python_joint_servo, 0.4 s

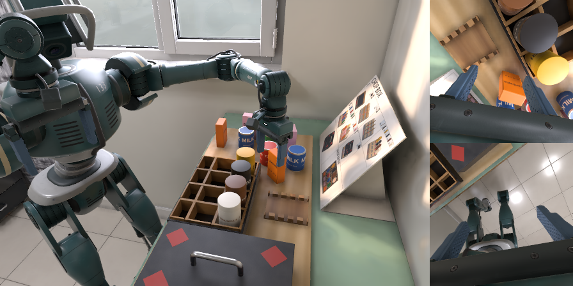R joints 143 44 -102 114 -45 98 -111, 313 -161 342, 0 0 -100, 0 -100 0, 110. L joints 93 49 -85 86 -88 97 -75, 518 282 153, 0 -1 -100, -93 37 0, 74. Torso joints 352. Base. Camera 832 -353 638, -53 66 -53, 80 60 -5
right.servo_j([2.499, 0.772, -1.789, 1.993, -0.793, 1.715, -1.937])
right.gripper.move(0.110)
left.servo_j([1.631, 0.848, -1.491, 1.492, -1.529, 1.692, -1.305])
left.gripper.move(0.074)
torso.move(0.352)
base.move(0.000, 0.000, 0.000)

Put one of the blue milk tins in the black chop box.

left.servo_j([1.636, 0.977, -1.519, 1.308, -1.556, 1.681, -1.648])
